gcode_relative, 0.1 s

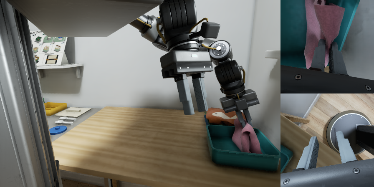R 248 -104 271, 0 -34 -94, -99 -16 6, 34. L 581 -1 117, 29 -23 -93, 73 -58 37, 9. Base. Camera 16 -365 388, 36 90 -24, 92 -38 -5

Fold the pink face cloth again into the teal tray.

T2 G91 G1 X-2.9 Y2.5 Z-5.0 A0.4 B0.7 C0.1 S6.8
